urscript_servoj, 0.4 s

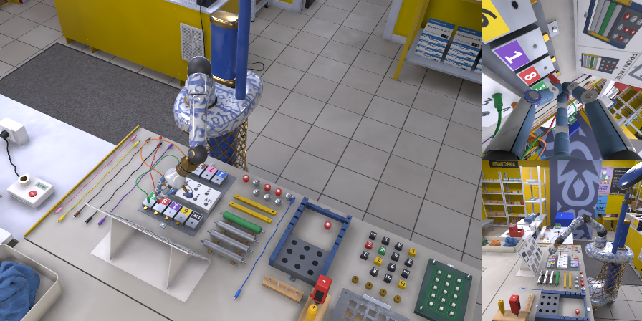R joints -34 48 -3 85 -49 50 112, 626 170 944, 43 -45 -78, 54 -57 62, 0, tips 0 -6 148, 6 3 149, -5 4 149. Torso joints 573. Base. Camera 1516 964 2382, -62 -31 -72, -49 87 4
servoj([-0.5867, 0.8355, -0.0503, 1.4766, -0.8531, 0.8763, 1.9507])
rq_move(255)
set_thumb([0.000, -0.006, 0.148])
set_index([0.006, 0.003, 0.149])
set_middle([-0.005, 0.004, 0.149])
set_torso([0.573])
set_base([0.000, 0.000, 0.0000])

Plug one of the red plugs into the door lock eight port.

servoj([-0.5875, 0.8426, -0.0540, 1.4843, -0.8578, 0.8600, 1.9601])
rq_move(235)
set_thumb([0.000, 0.009, 0.140])
set_index([-0.013, -0.007, 0.136])
set_middle([0.014, -0.008, 0.136])
set_base([0.000, 0.000, 0.0003])
